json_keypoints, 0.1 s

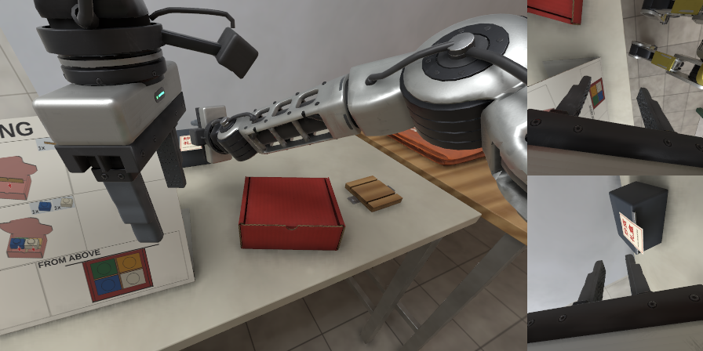R 645 156 145, 77 57 -30, -31 -9 -95, 30. L 307 102 230, 0 0 -100, -100 1 0, 67. Base. Head 0 36. Camera 128 0 391, 81 0 -59, 0 -100 0
{"right": {"points": [553.4, 88.0, 182.0, 653.2, 158.1, 169.2, 637.5, 153.8, 121.7]}, "left": {"points": [306.8, 101.8, 350.1, 263.1, 102.0, 230.0, 350.6, 101.5, 230.1]}, "base": [0.0, 0.0, 0.000], "head": [-0.002, 0.628]}

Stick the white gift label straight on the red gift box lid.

{"right": {"points": [554.4, 91.0, 170.0, 654.2, 161.1, 157.2, 638.5, 156.8, 109.7]}, "left": {"points": [306.7, 101.8, 350.0, 283.1, 101.9, 230.0, 330.5, 101.6, 230.0]}, "base": [0.1, -0.1, 0.000], "head": [-0.005, 0.630]}
